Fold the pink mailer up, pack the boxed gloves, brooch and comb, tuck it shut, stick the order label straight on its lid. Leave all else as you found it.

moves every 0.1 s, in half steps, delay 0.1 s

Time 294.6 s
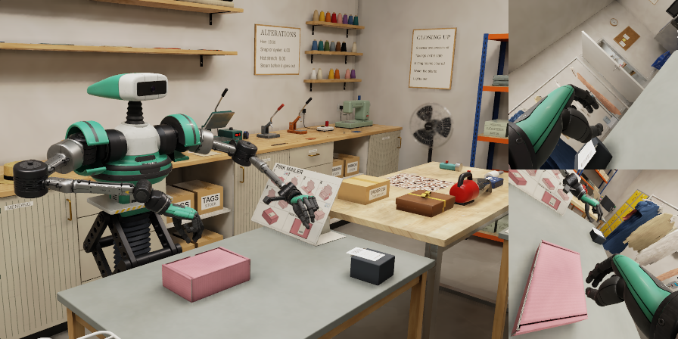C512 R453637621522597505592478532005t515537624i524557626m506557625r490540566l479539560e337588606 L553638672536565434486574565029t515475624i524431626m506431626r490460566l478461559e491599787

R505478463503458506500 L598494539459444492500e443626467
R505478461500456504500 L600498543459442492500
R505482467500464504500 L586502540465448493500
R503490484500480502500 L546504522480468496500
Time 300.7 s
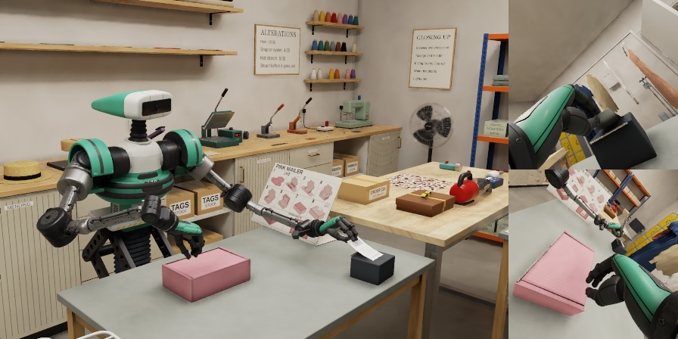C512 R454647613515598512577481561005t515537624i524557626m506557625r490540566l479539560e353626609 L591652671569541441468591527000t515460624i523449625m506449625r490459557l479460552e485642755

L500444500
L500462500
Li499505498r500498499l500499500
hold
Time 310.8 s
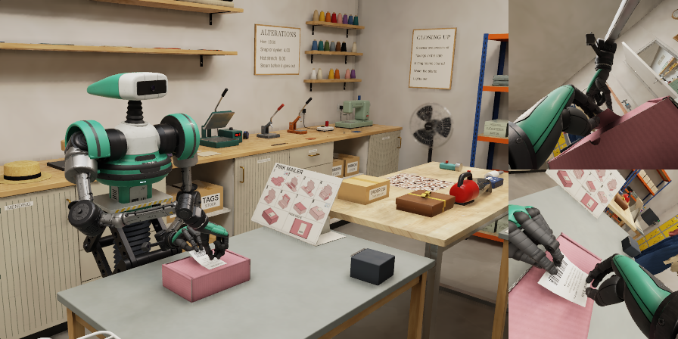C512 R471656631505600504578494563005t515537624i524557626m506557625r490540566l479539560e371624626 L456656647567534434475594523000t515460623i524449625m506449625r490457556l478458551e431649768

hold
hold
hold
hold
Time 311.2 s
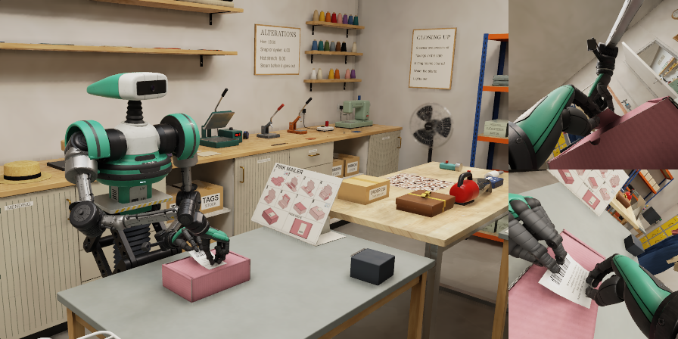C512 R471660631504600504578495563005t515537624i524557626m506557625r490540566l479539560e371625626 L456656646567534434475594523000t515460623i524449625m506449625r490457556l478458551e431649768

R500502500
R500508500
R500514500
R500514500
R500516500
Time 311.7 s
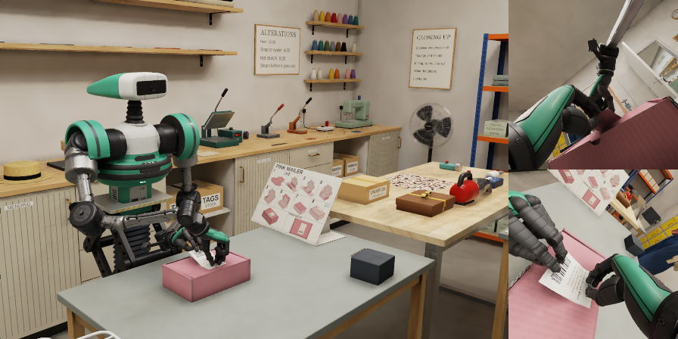C512 R471661631504600503578495563005t515537624i524557626m506557625r490540566l479539560e371625627 L456656647567534434475594523000t514460623i524449625m506449625r490457556l478458551e431649768

R500516500500500500500
hold
Rt499499501
Rt499498501i500499500
Lt501494498i499503499m500504498
Lt500498500i500501500m500501500
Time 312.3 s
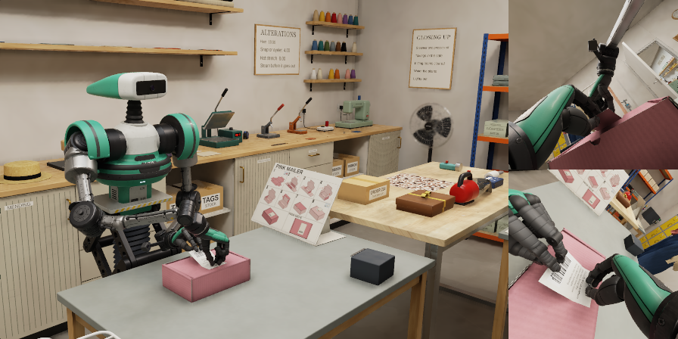C512 R471661631504600503578495563004t516538624i524557626m506557625r490540566l479539560e371625627 L456656647567534434475594523000t514460623i524449625m506449625r490457556l478458551e431649768

R500514502t498498501 L502498500t500501500i500499500m500499500
L502498500t500501500i500499500m500499500
R500512500t498498500 L502498500t500502500i500498500m500498500
Rt498498500 L502496500t500502500i500497500m500497500
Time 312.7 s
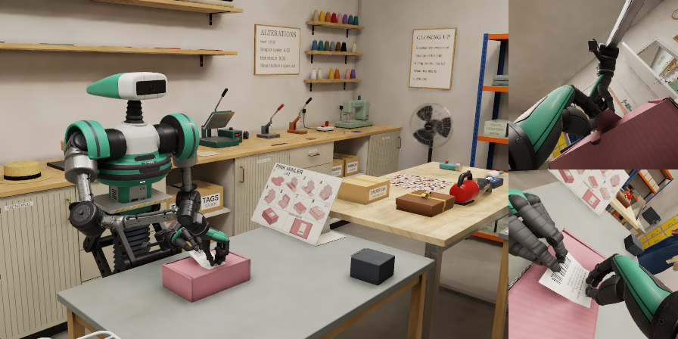C512 R471661631504600503578495563004t515537625i524556626m506557625r490540566l479539560e371625627 L456656647567534434475594523000t515462624i524449625m506448626r490457556l478458551e431649768

Lt500506500i500492500m500492500r500501501l500501501
Rt498497500 Lt500509500i500490500m500491500r500501502l500500503
Lt500509500r500502506l500501504
R500510500 Lt500508500r500501504l501502506
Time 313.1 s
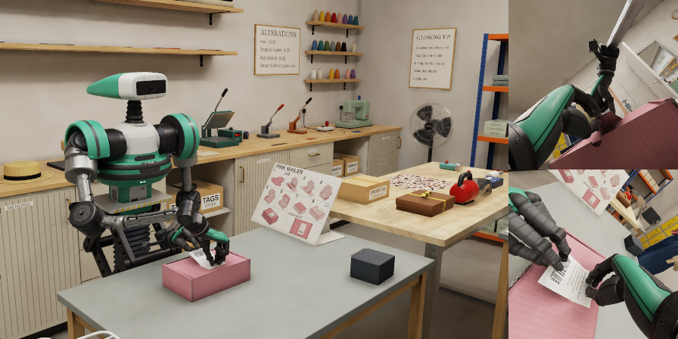C512 R471661631504600503578495563005t515537624i524556626m506557625r490540566l479539560e371625627 L456655647567534434475594523012t515468624i524441625m506440625r490458557l478458552e431649768

R500510500i500501500 Lr500503504
Rt498498501 Lr500502503l500500502
R500512498 Lr500501503l500500502
Rt500501500i499498500m500499500l500500499 L498500500t500499500
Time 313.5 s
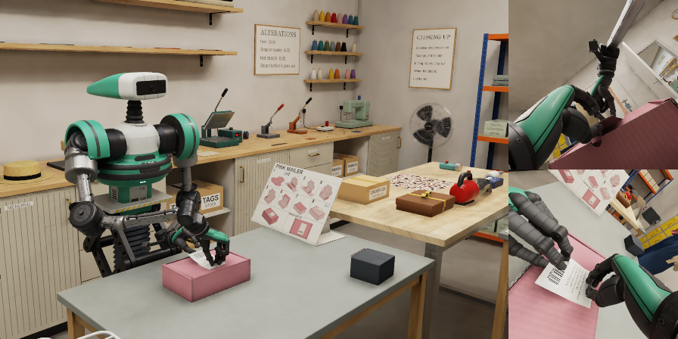C512 R471661631504600503578495563005t515536624i524557625m506557625r490540566l479539560e371625627 L456655647567534434475594523023t515476624i524437625m506437626r490461563l478460558e431649768

R500512500t500499501i500499500m500500501l501500500 L494500505
Rt499499501 L491500509t501497500r500499501l501501501
Ri500501500 L489500511t501496500r500499501
L485498515t500496500r500499501
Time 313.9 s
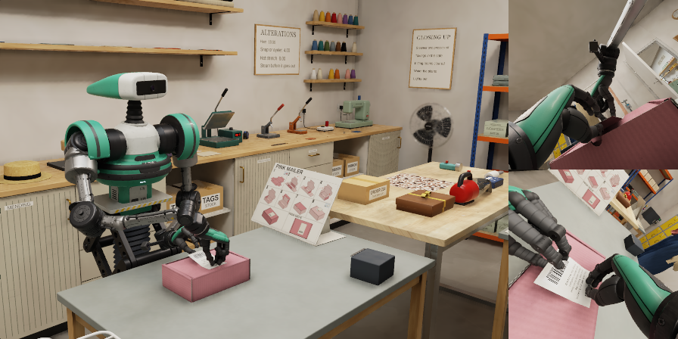C512 R471661631504600503578495563004t516538624i524556625m506557625r490540566l479539560e371625627 L455656647567534434475594523023t515476624i524437625m506437626r490461565l478461559e431649769

R498510500m500501500 L482498518t500496500
Rt496497501 L476500524t499496500r500500501
Rt494496501 L471500531t499495499
Rt495495501 L476498526
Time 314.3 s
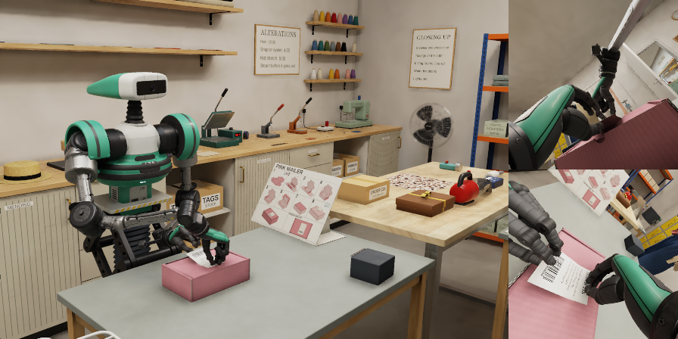C512 R471661631504600503578495563003t518539624i523557626m506557626r490540566l479539560e371625627 L452656650567534434475594523021t516473625i524437625m506437626r490460566l479461560e429649772

R500510498t494494500 L485498515t499498499
hold
Rt495494501 L502502498t500499500
R500510496t495494501 Lt500499500
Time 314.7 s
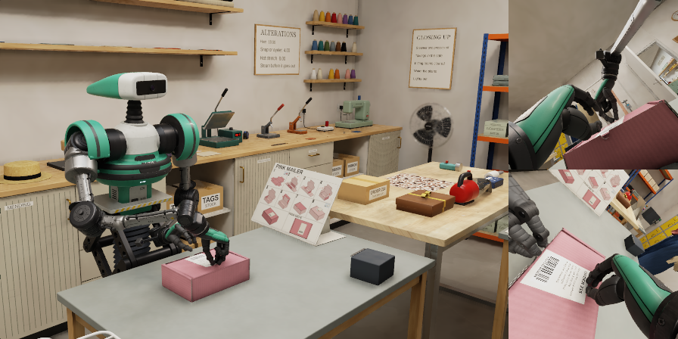C512 R471661632504600503578495563004t516539624i523557626m506557626r490540566l479539560e371625627 L449655654567534434475594523017t515470624i524437625m506437626r490460566l479461560e428648775

R500512496
R498508498t494493501 L511498507502504500500
R496500504500498500500 L533494527502512500500
R489490513t495492502 L550492542502520502500
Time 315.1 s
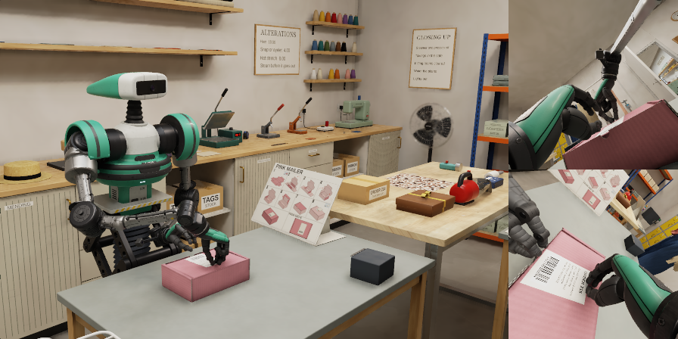C512 R471661632504600504578494563004t515538623i523557626m506557625r490540566l479539560e371626627 L449655655566534433476594523017t515469624i524437625m506437626r490460566l479461560e429648776

R478478526 L555488549502522502500e577464571
R469476533t502501501 L553488549504522502500e580454567
R465488535t504505500 L553488549504522502500
R472506527t504505499 L555488547504524502500
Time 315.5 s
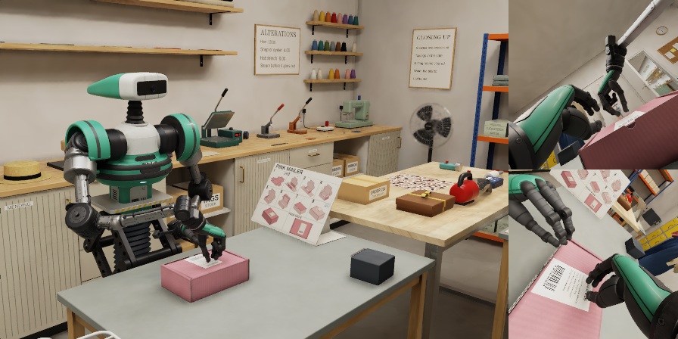C512 R467658636504600503577495563011t511531625i523557626m506557625r490540566l479539560e367627626 L460653664555536425479593529017t515469624i524437625m506437626r490460566l479461560e444641789

R485524513 L558488545506526501500
R496530502 L562488541508528503500
R500526500 L564490538510528503500
R502516500 L564490538512530503500
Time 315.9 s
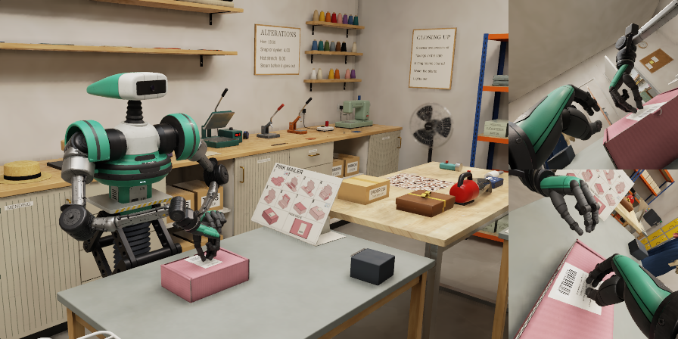C512 R463661640504600503577495563006t515536624i523557626m506557625r490540566l479539560e363629627 L471651673539541418484591537017t515469624i524437625m506437626r490460566l479461560e461626801

R500518500 L566490536512530503500
R500512500 L567492534512530505500
R500502500 L567492532512532505500
R495490507 L565492534514532505500
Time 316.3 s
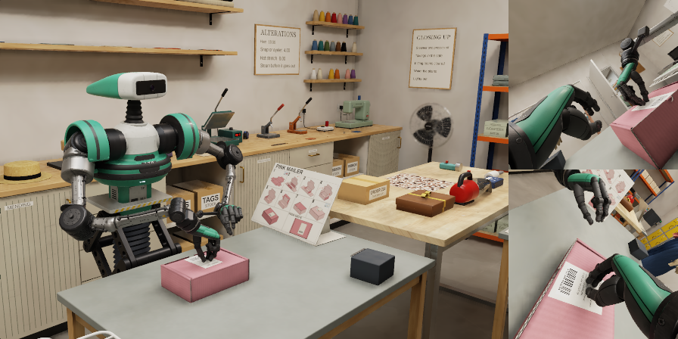C512 R463661639504600503577495563005t515537624i523557626m506557625r490540566l479539560e363629627 L483649681520549415491587548017t515469624i524437625m506437626r490460566l479461560e475605805

R482476520 L563490534514530505500
R471474531 L551490530510524503500
R465486535 L526494518506514501500
R470506529
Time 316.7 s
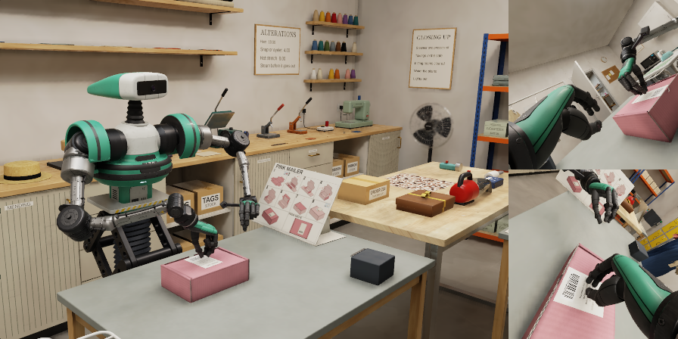C512 R460658643504600503577495563006t515536624i523557626m506557625r490540566l479539560e360629627 L495647687501557418501582557017t515469624i524437625m506437626r490460566l479461560e481591805

R485522515
R496528504
R502524500
R500516500
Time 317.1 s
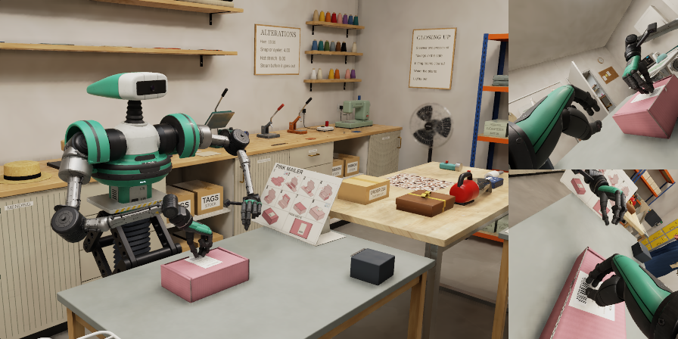C512 R456661647504600503577495563006t515536624i523557626m506557625r490540566l479539560e356631628 L496647688499558418501582558017t515469624i524437625m506437626r490460566l479461560e481590805

R498516500t500501500
hold
hold
hold
hold
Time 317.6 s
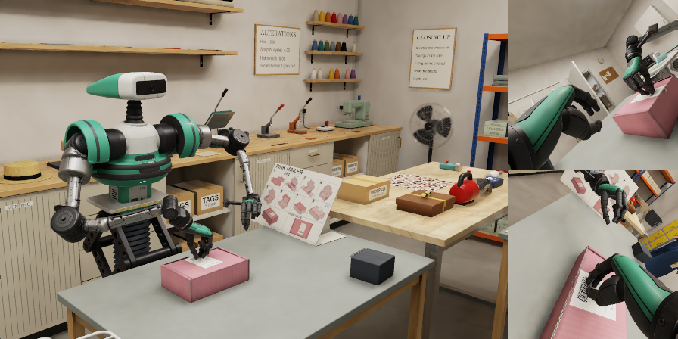C512 R456661647504600503577495563005t515537624i523557626m506557625r490540566l479539560e356631628 L496647688500558418501582558017t515469624i524437625m506437626r490460566l479461560e481590805

hold
L504502498
Rt500499501
hold
hold
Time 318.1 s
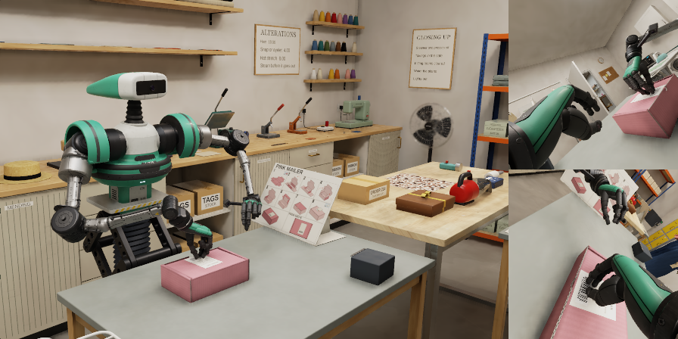C512 R456661647504600503577495563005t515537624i523557626m506557625r490540566l479539560e356631628 L496647688500558418501582558017t515469624i524437625m506437626r490460566l479461560e481591805

hold
R491482493t500494501i500505500m500504500
R480454480504502500500t500487500i500510500m500510500
R464442457504504496500t500486500i500512500m500512500
R444456441505506493500t500492499m500508500
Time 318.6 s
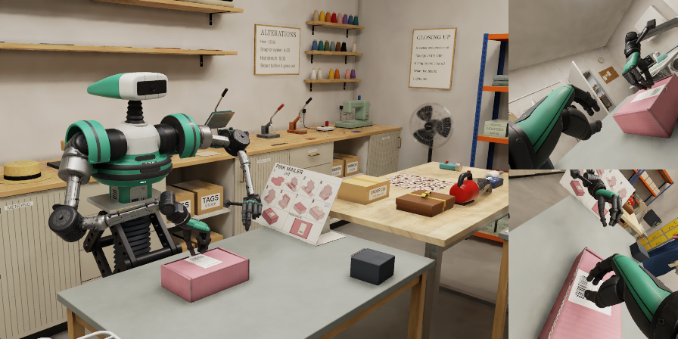C512 R454655644505600504578494562020t515529625i523564625m506564625r490540566l479539560e354629626 L497648688499558418501582558017t515469624i524437625m506437626r490460566l479461560e481590805

R429470430505506493500
R427476424505508493500
R429478424505508493500
R429480424505508493500
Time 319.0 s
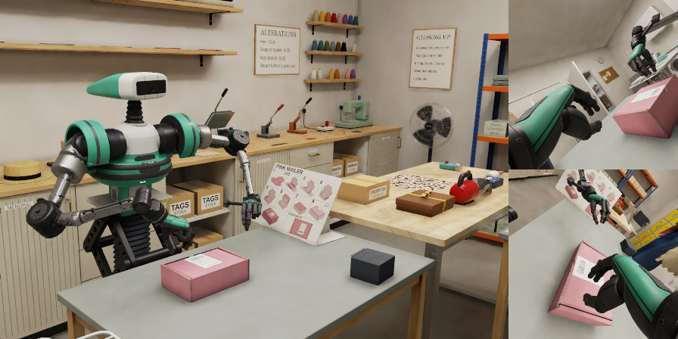C512 R439649629511599507581487558031t515524624i523570626m506570625r490540566l479539560e339625623 L496647688499558418501582558017t515469624i524437625m506437626r490460566l479461560e481590805

R427480424505506493500
R427478424505508493500
R427478424505508493500
R427480422505508493500
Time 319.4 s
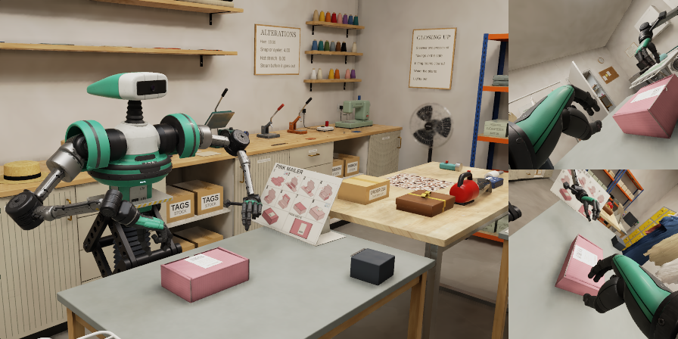C512 R424644614517598510583481553031t515524624i523570626m506570625r490540566l479539560e324618623 L496648688499558418501582558017t515469624i524437625m506437626r490460566l479461560e481590805

R429480422505506493500
R433480430505506493500
R458488456
R484496483502502500500
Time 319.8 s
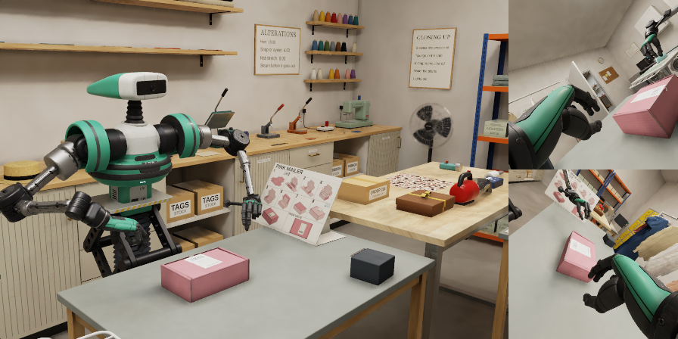C512 R410640599523597512584474548031t515524624i523570626m506570625r490540566l479539560e314612625 L496648688499558418501582558017t515469624i524437625m506437626r490460566l479461560e481590805

hold
hold
hold
R533508531498496504500t500503500i500497500m500497500
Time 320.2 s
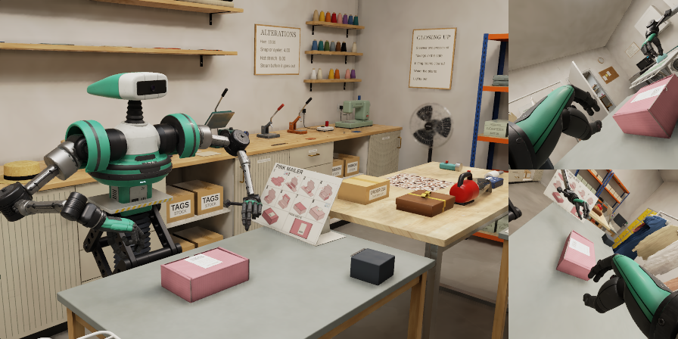C512 R410640598523597513584474547031t515524624i523570626m506570625r490540566l479539560e313612625 L496648688499558418501582558017t515469624i524437625m506437626r490460566l479461560e481590805

R566516560495494507500t500508500i500491500m500491500
R583518575493492509500t500511500i500488500m500488500
R585516577495492509500t500504500i500499499m500499499
R585516577495492509500t501506498i500496498m500497498r500500499l500500499
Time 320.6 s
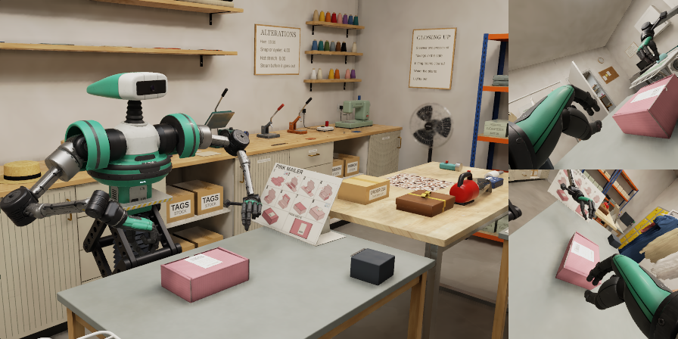C512 R422643609517598511583480552013t515532624i524560626m506560626r490540566l479539560e320615623 L496648688500558418501582558017t515469624i524437625m506437626r490460566l479461560e481590805

R583516577495492507500t500501500i500497500m500497500r499500500l499500500
R583518577493492507500t500502501i500498501m500497501
R583518577493492507500i500498501m500497501r500500501
R583516577495492507500t500502499i500498499m500498499l501500500
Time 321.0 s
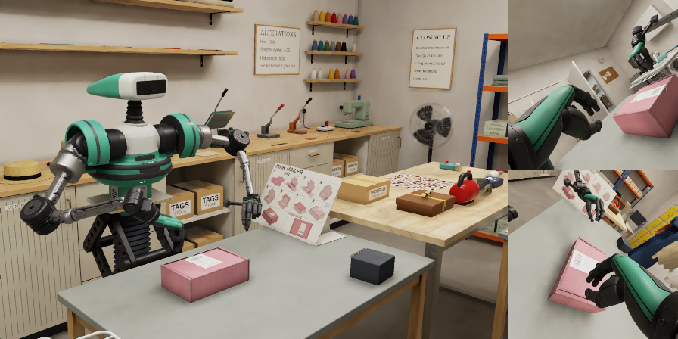C512 R440647625510599508581488558009t515534624i524559626m506558625r490540566l478539560e336621621 L496648688500558418501582558017t515469624i524437625m506437626r490460566l479461560e481590805

R581518573495492507500t501511496i499493498m499494497r500500498l501500498
R572524566494494505500t500501500i500499500m499500500r500501500l501500500
R559530553494494505500m500502501r500500501
R535544533t499496502r500500501l500500501
